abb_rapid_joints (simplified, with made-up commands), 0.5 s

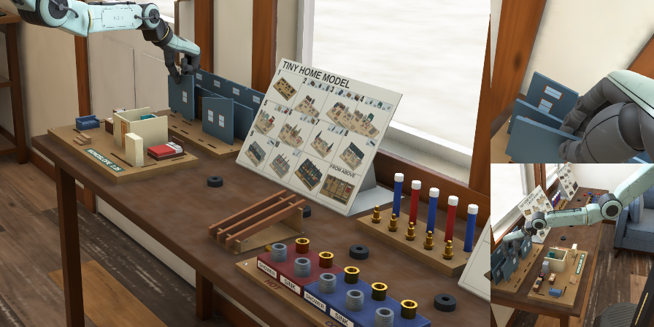R joints -79 39 46 -7 -39 27, 221 768 132, -12 21 -97, 51 85 12, 1, tips 20 46 148, 30 67 150, 8 66 149, -13 50 69. Torso joints 785. Base. Camera 1340 -1194 721, -39 85 -36, 91 42 2
MoveAbsJ [-78.7,38.6,45.5,-7.2,-39.3,26.8], v10, fine, tool0;
g_MoveTo 1.0;
Set_thumb [19.6,46.4,148.4];
Set_index [30.2,66.8,149.8];
Set_middle [8.1,66.1,149.4];
Set_ring [-13.3,49.9,69.1];
Set_torso [785.4];
Set_base [0.0,0.0,0.0];

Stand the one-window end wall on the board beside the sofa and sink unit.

MoveAbsJ [-78.7,37.9,46.9,-0.7,-39.3,18.1], v60, fine, tool0;
g_MoveTo 0.0;
Set_thumb [20.7,61.5,143.4];
Set_index [28.9,59.8,147.3];
Set_middle [7.5,58.7,145.8];
Set_ring [-13.3,50.8,67.6];
